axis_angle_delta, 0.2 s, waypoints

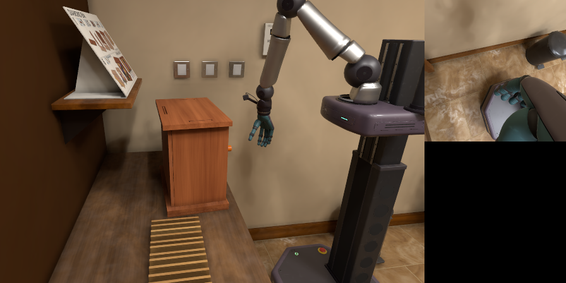R 344 -252 171, 41 26 -88, -68 -55 -48, 92, tips 15 -7 124, 22 101 126, 4 100 126, -13 100 122, -27 99 105. Base. Camera 756 889 631, -17 -92 -37, -99 17 2

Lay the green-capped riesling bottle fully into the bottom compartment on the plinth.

position: 0.0 -0.4 0.4; rotation: -0.53 -0.36 0.77 12.3; gripper: 9.4; thumb: 0.0 -0.1 0.0; index: 0.0 0.1 0.0; middle: 0.0 0.1 0.0; ring: 0.0 0.1 0.0; little: -0.1 0.1 -0.1
base: 0.0 0.0 0.0
